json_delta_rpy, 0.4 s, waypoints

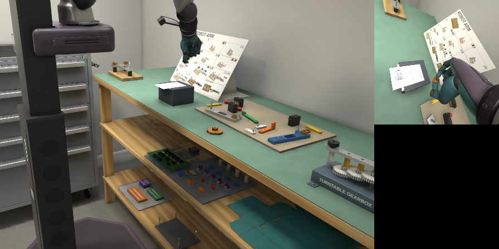R 481 -9 1028, 0 0 -100, 70 72 0, 8, tips 18 31 107, 18 62 108, 7 45 63, -10 42 56, -22 41 51. Base. Camera -310 -1190 1301, 53 77 -36, 83 -55 4

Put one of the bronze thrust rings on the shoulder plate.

{"arm": {"position": {"x": -1.4, "y": 33.5, "z": 0.6}, "rotation": {"roll": 0.0, "pitch": 0.1, "yaw": 4.3}, "grip": 0.00, "thumb": {"thumb_x": 0.3, "thumb_y": 5.6, "thumb_z": -2.8}, "index": {"index_x": 1.0, "index_y": -5.8, "index_z": -2.6}, "middle": {"middle_x": 0.0, "middle_y": 0.0, "middle_z": -0.1}, "ring": {"ring_x": -0.5, "ring_y": -0.5, "ring_z": 0.5}, "little": {"little_x": 0.4, "little_y": 0.0, "little_z": 0.0}}}
